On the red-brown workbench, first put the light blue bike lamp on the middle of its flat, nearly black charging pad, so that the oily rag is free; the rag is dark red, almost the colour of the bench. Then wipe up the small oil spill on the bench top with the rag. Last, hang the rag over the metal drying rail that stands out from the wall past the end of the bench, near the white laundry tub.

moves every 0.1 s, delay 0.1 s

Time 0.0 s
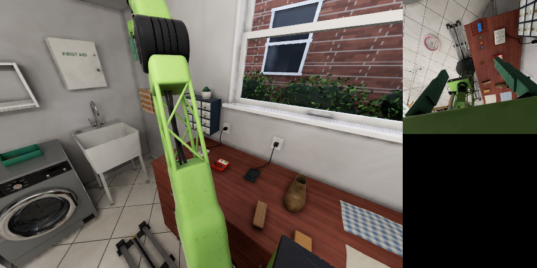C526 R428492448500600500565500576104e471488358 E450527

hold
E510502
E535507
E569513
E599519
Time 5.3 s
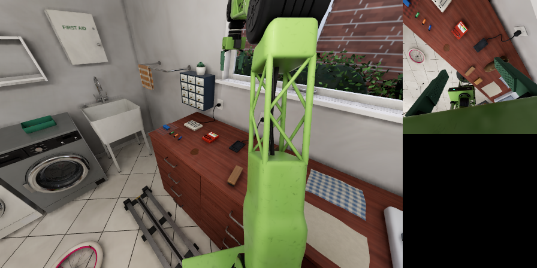C534 R538534462501600500594500535104e539485347 E490535

R464534515500496501500
R463535517500496500500
R463535517500496500500
R463533516500496500500
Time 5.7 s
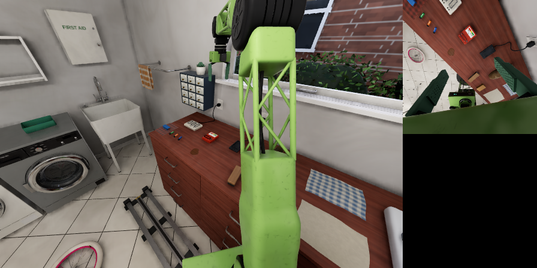C534 R522549469500600500591500540104e533488353 E490535

R464535517500496500500
R463535516501496500500
R463534515501496501500
R463534515500496501500
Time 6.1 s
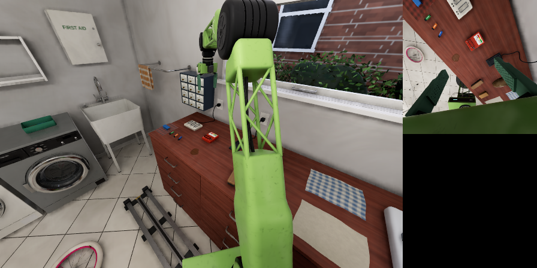C534 R505564477501600500589499546104e525494362 E490535

R463535516500496500500
R464534517500496500500
R464534516500495500500
R464535516500495500500
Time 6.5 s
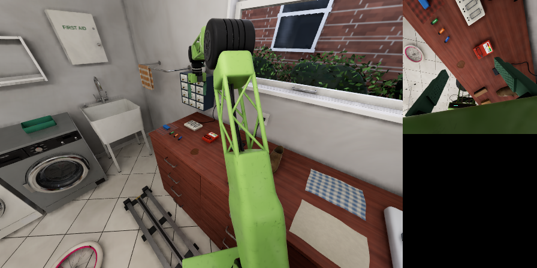C534 R489579484500600500586500551104e516501371 E490535

R462534516500496501500
R463534516501496501500
R464535516501496500500
R463534516500496500500
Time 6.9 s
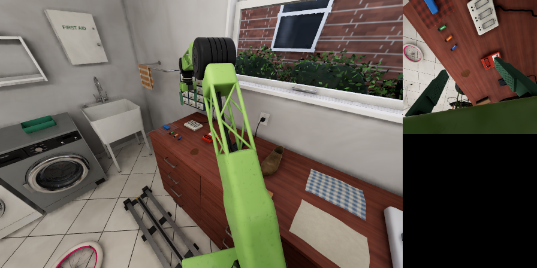C534 R473595491500600500582500557104e507511381 E490535

R463535517500496500500
R464535516500496500500
R463534515500496501500
R463535516501496501500
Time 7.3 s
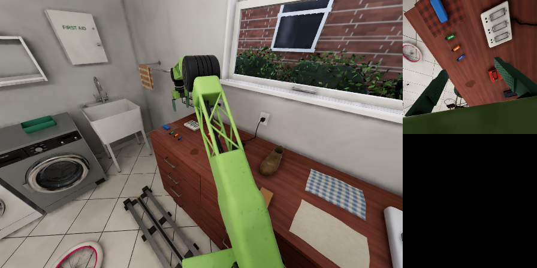C534 R457610498500600499578500562104e496524390 E490535

R463535517501496500500
R463534516500496500500
R464536516500496500500
R464535516500496500500
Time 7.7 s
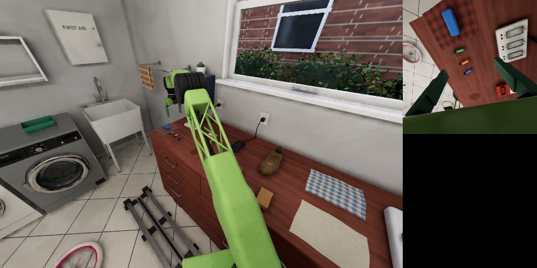C534 R440625505500600500574500567104e485540399 E490535

R465533515501496500500
R468531514501496501500
R475523511500497501500
R483516508500498500500
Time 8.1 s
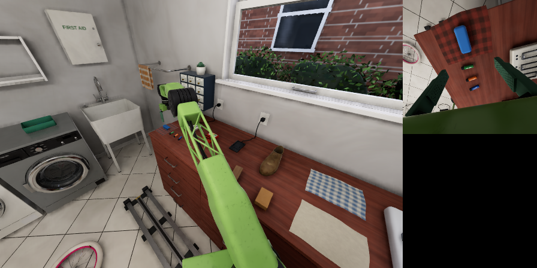C534 R426639512500600500570500571104e475559407 E490535

R492508504
hold
R500499500
hold
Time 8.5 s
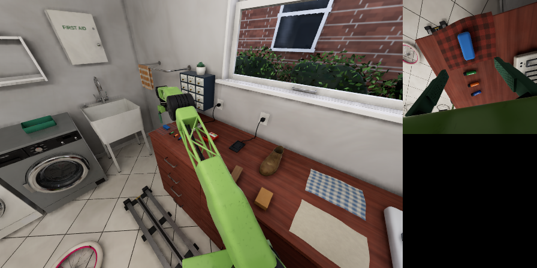C534 R423642514500600500569500572104e472566410 E490535

hold
hold
R496513504500500500483
R491526509500500500461
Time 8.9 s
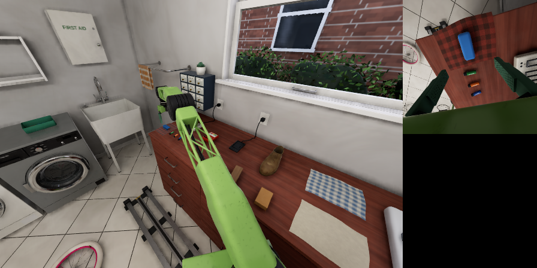C534 R422643514500600500569500572104e472566410 E490535

R488537511
R488536510500500500465
R492532507
R496529504500500500490
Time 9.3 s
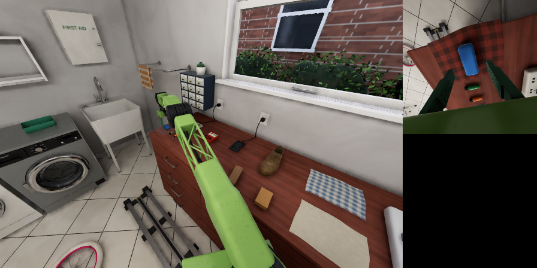C534 R418658518500600500569500572063e468580414 E490535

R499522501
R500519500
R500511500
hold
